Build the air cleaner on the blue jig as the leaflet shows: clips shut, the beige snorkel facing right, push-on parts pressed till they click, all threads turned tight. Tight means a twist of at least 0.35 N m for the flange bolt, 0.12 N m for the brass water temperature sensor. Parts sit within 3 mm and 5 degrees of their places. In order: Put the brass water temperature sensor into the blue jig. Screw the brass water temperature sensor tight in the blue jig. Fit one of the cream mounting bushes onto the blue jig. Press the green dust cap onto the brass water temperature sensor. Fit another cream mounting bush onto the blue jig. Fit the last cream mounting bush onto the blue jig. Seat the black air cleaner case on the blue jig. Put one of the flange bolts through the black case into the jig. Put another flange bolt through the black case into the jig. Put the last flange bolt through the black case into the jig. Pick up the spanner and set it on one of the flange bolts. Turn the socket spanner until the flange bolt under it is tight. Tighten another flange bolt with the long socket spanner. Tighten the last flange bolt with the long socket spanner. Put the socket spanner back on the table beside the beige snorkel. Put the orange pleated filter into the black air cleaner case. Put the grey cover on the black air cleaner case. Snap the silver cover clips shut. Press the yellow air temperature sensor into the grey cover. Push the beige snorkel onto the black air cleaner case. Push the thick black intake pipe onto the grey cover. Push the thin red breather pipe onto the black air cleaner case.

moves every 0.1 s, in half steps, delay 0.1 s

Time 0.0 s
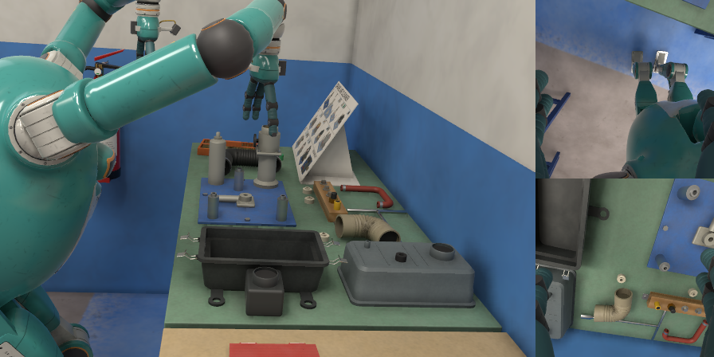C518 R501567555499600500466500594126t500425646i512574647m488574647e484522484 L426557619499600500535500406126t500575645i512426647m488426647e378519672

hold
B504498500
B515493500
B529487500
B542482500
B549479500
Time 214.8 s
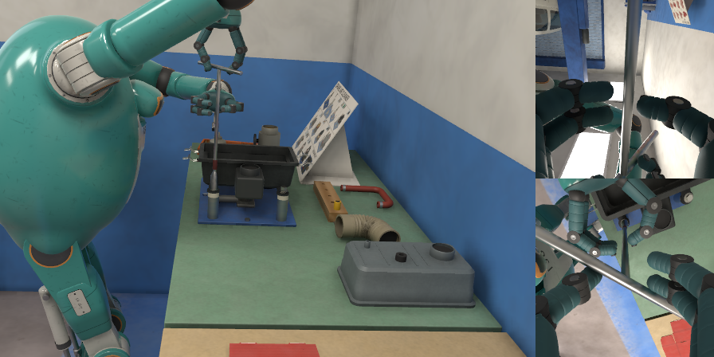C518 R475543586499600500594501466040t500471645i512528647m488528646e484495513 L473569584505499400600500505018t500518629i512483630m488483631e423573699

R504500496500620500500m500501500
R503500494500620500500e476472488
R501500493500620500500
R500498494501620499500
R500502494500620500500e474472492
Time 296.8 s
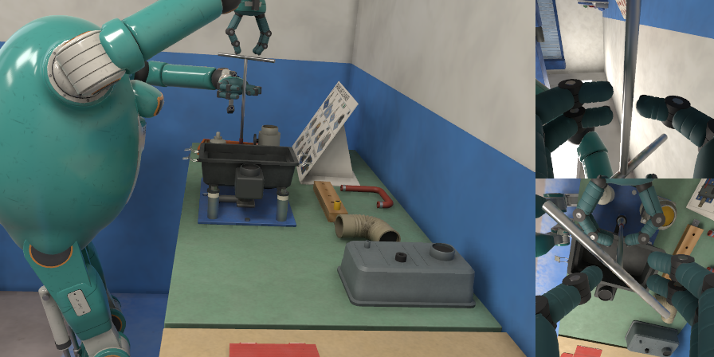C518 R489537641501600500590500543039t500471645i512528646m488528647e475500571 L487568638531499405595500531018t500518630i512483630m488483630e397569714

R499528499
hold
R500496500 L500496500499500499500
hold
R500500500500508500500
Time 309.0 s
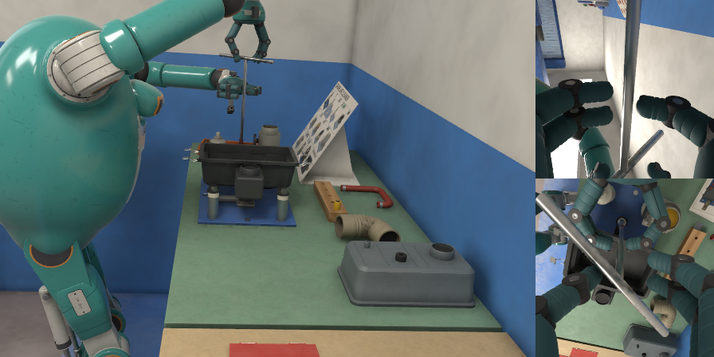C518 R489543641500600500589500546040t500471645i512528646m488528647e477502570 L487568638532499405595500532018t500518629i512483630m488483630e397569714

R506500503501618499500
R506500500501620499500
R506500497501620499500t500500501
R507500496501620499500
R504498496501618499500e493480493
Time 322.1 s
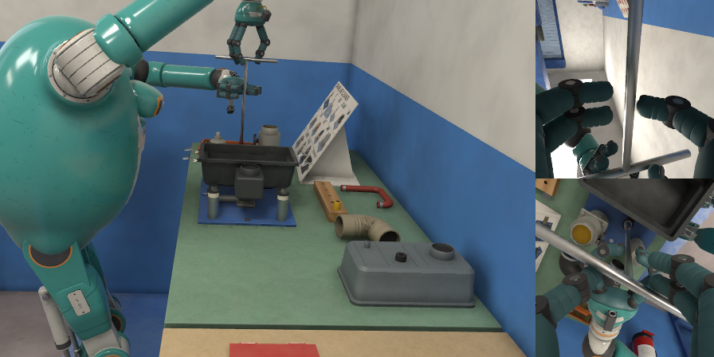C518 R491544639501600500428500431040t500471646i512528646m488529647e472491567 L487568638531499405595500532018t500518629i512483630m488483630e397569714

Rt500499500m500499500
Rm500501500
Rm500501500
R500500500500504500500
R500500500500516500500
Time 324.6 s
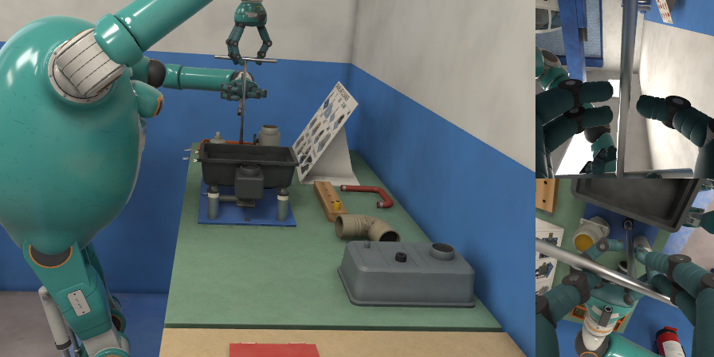C518 R490544638501600499411500455041t500470646i512526646m488532647e471491567 L488569638506500400600501506018t500518629i512483630m488483630e411569709

Rt500503499
Rt500507499i500498500m500493499
Rt500510498i500495499m500490498 L499500499
Rt500511498i500494499m500489498 L500500497
Rt500508498i500497499m500490498
Rt500506498i500501500m500492498
Rt500504499m500492499
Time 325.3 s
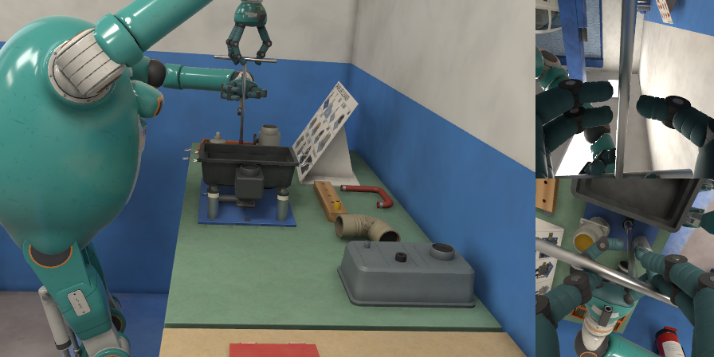C518 R490544638501600499411500455037t500472645i512522645m488532647e471491567 L488569637506500400600501506018t500518629i512483630m488483630e411569709

Rt500502500i500504501m500494499
Lt500495500i500505500m500505500
Rt500502500 L499500501
Ri500502500m500495499
Rt500502499 Lt500497500i500505500m500505500
Lt500497500i500505500m500505500
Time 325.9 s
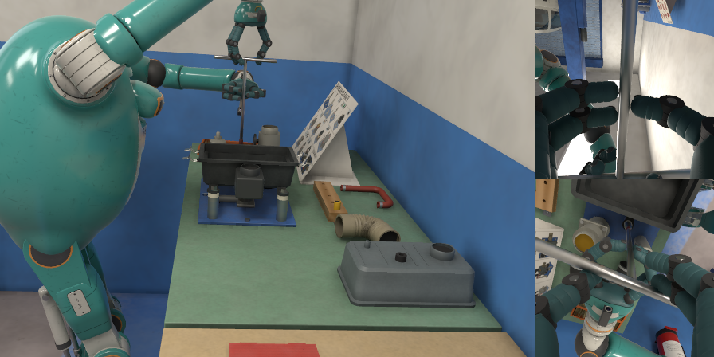C518 R490544638501600499411500455041t500470646i512526646m488532647e471491567 L488569637506500400600501506009t500514629i512487630m488487630e411569709

Lt500497500i500505500m500502500
Rt500505499i500498500m500494499 Lt500496497i500503498m500504498
Rt500509498i500496499m500491498 Lt500488491i500510493m500511493
Rt500511498i500494499m500490498 Lt500481484i500517488m500517488
Rt500510498i500496499 Lt500480484i500518488m500518488
Rt500507498i500499500m500492498 Lt500480484i500519488m500519488
Rt500505499i500502501m500493499 Lt500480485
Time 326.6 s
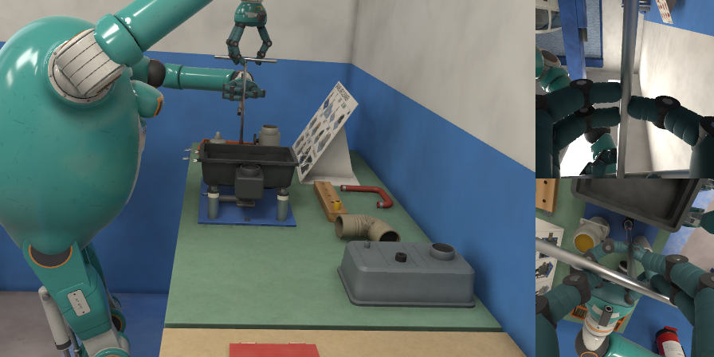C518 R490544638501600499411500455038t500472645i512522645m488531647e471491567 L487569637506500400600501506002t500510627i512491630m488491630e411569709

Rt500504499i500503501m500494499 Lt500481487
Rt500503500i500503501
Rm500495499
Rt500502499i500502500
Ri500502500
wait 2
R500498500500498500500t500506499i500498500m500493499
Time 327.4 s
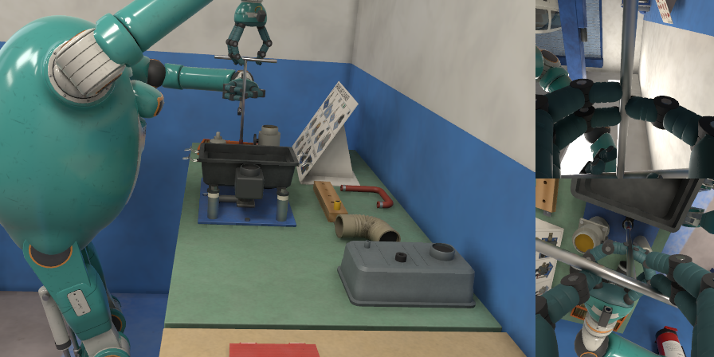C518 R490544638501600499411500455042t500470645i512526646m488531647e471491567 L487569638506500400600501506001t500509627i512491630m488491630e411569709

R500494500500466500500t500505499i500499500m500494499
R500488500500436500500t500502500i500502500m500497499e500500500
R500470500500452500500t500497500i500505500m500501499
R503452497500482500500t500495501i500505501m500503500
R517446485i500504500
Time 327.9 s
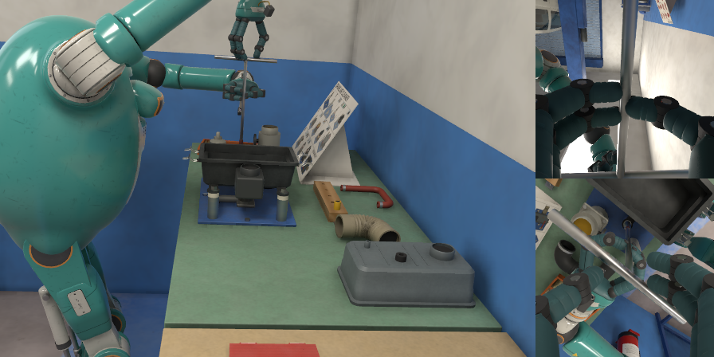C518 R491539638501600500430501429040t500471645i512528646m488529646e471491567 L487569637506500400600501506001t500509627i512491630m488491630e411569709

R536448468i500502500
R559476446t500499500 Lt500481487i500519486m500519486
R579510431
R585528424
R585528424 L500500500
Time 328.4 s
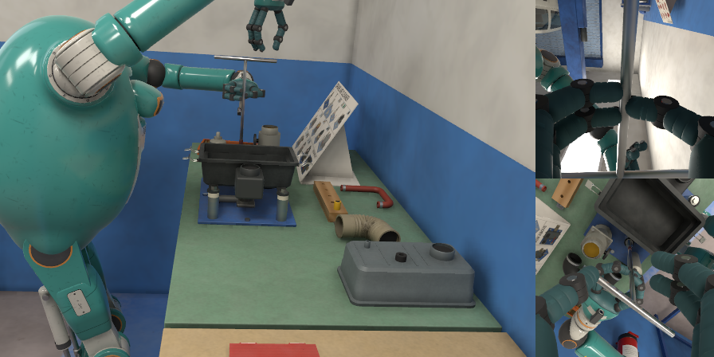C518 R505534625501600500430500429045t500468646i512531647m488530647e474490560 L487569637506500400600501506001t500509628i512491630m488491630e411569709

R583526427
R579524431
R548516458
R518506484
hold
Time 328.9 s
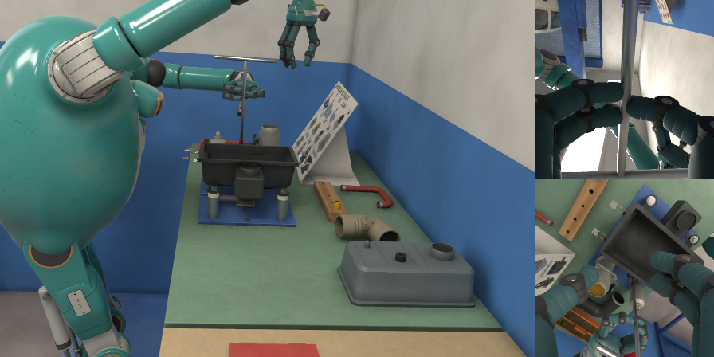C518 R523540609500600500430500429045t500468646i512531647m488530647e483494548 L488569637506500400600501506001t500509628i512491630m488491629e411569709

hold
R510512452 L501462499
R522526400e515492402 L501426499503500497500
R529532376 L493424502515502484500
R526532379 L479454508526504472500
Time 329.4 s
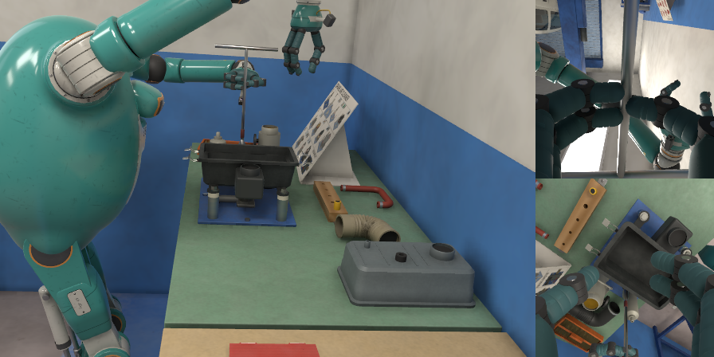C518 R526543596501600500430501429045t500468646i512531647m488530647e484494537 L488560638506502400600498506001t500510628i512492629m488492629e411565710

R525532383500500503500 L474480516534506464500
R525530386 L474498522538508462500
R526532385 L474506522540512461500
R526532382e485516417 L474508519540516461500
R526532382e484518424 L474510522540518461500
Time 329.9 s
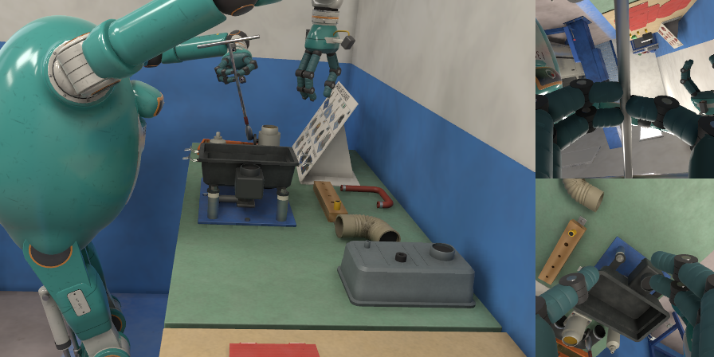C518 R533552564500600500430500429045t500468646i512531647m488530647e485498509 L480558643504533406593465491001t500510628i512490631m488492629e408553715

R525528392e481518433 L475512526540520461500i500521484m500517488
R515520432 L475514529540522463500
L477512530540526466500
L477512533540528469500
L478514535539530471500
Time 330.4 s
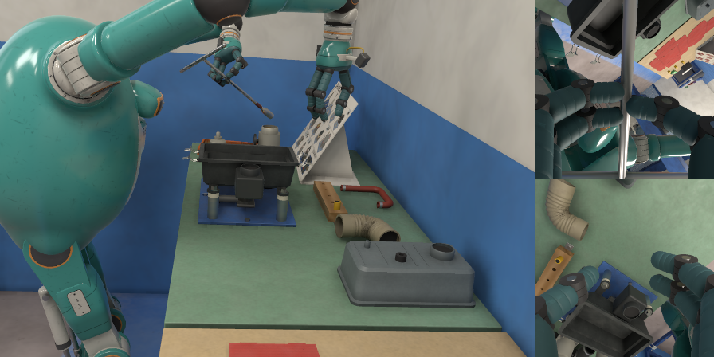C518 R536557545500600500430500429045t500468646i512531647m488530647e481501495 L474562650502565424571446456001t500510629i512491630m488492630e404545717

L478514535540532472500
L481512537540534475500
L481510540540536478500
L481512543538538480500
L484508546538540483500
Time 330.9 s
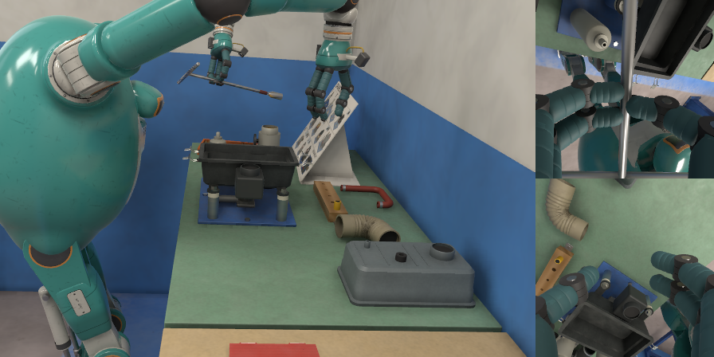C518 R536557545500600500430500429045t500468646i512531647m488530647e481501496 L468566662500588452538456419001t500510629i512491630m488492630e403539717

L486506547539540485500
L487504546539540488500e499478499
L487504546539542490500e497476500
L489500547539544493500e494466497
L492500547537540496500e491462497
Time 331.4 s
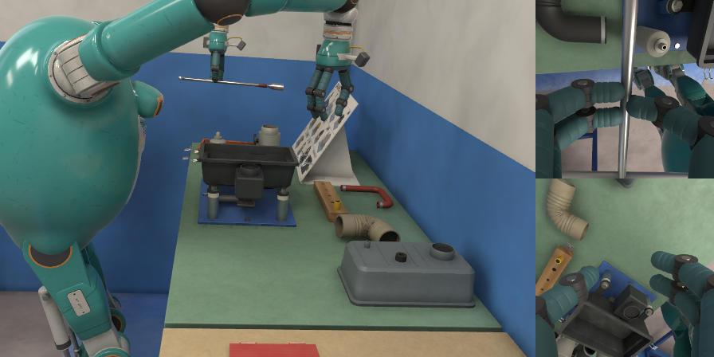C518 R536557545500600500430500429045t500468646i512531647m488530647e481501496 L464569675499599486497486401001t500510629i512491630m488492630e402534717

L495494528521524498500e494472497
hold
hold
L500498500
hold
